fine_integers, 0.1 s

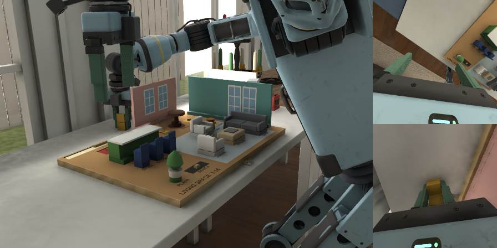R 609 -183 18, 0 0 -100, -100 10 0, 30. L 385 376 269, 0 1 -100, 0 -100 -1, 110. Base. Camera 136 962 393, 20 -93 -30, -98 -21 -3
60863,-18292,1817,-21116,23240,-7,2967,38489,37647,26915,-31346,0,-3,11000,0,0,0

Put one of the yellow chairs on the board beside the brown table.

60763,-18304,3717,-21217,23148,-7,1967,38496,37650,26914,-31346,0,-4,11000,-3,4,0
